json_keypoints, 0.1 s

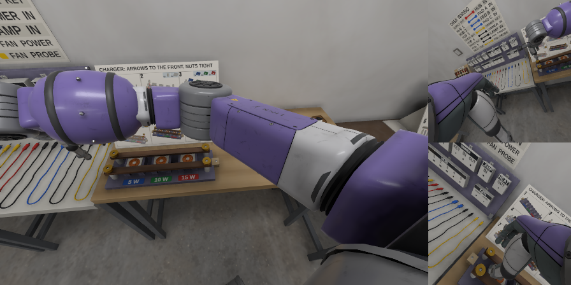R 565 98 166, 1 1 -100, 95 -32 1, 45, tips 15 17 124, 24 76 126, 6 78 126, -10 40 65. L 240 360 378, 0 0 -100, -100 0 0, 96, tips 15 12 123, 21 -106 124, 4 -106 125, -13 -107 122. Base. Head -32 49. Camera 148 -41 503, 56 -35 -75, -53 -85 0
{"right": {"points": [563.6, 96.9, 286.4, 534.1, 108.1, 166.1, 595.8, 87.5, 166.6], "thumb": [14.6, 16.7, 124.3], "index": [23.9, 76.0, 125.7], "middle": [5.8, 77.5, 125.7], "ring": [-9.9, 39.6, 64.6]}, "left": {"points": [240.0, 359.9, 497.7, 182.1, 359.9, 377.6, 298.1, 359.8, 377.7], "thumb": [15.1, 12.0, 123.1], "index": [21.1, -105.7, 124.2], "middle": [4.0, -106.2, 125.3], "ring": [-12.5, -106.9, 121.5]}, "base": [0.0, 0.0, 0.000], "head": [-0.554, 0.850]}

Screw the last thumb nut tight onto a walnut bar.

{"right": {"points": [526.9, 116.7, 298.4, 496.8, 127.6, 178.2, 558.4, 107.1, 178.5], "thumb": [14.3, 16.3, 124.3], "index": [23.9, 76.2, 125.8], "middle": [5.8, 77.4, 125.6], "ring": [-9.9, 39.8, 65.1]}, "left": {"points": [239.9, 359.9, 497.3, 182.0, 360.0, 377.2, 298.0, 359.9, 377.3]}, "base": [0.1, -0.2, 0.000], "head": [-0.552, 0.848]}
